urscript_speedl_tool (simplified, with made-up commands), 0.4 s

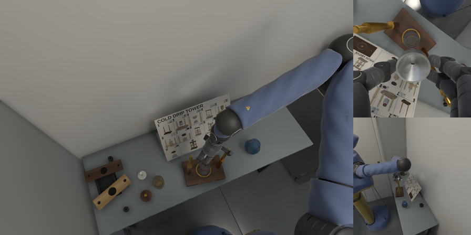R 138 1023 337, -6 100 1, -62 -3 -78, 50, tips 0 -37 176, 15 36 178, -15 36 178. Base. Camera 1342, -1 89 46, 100 1 0

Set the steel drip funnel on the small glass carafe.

speedl(in_tool([0.021, -0.006, 0.240, 0.00, 0.00, 0.00]), a=5)
rq_move(195)
set_thumb([0.000, 0.000, 0.000])
set_index([0.000, 0.000, 0.000])
set_middle([0.000, 0.000, 0.000])
set_base([0.000, 0.000, 0.000])
